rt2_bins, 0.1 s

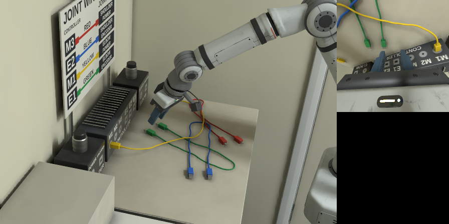R 650 226 96, 42 -7 -90, 17 99 0, 36. Camera 103 1393 868, 35 -79 -50, -90 -43 6

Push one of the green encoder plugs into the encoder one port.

0 128 122 124 128 129 124 172
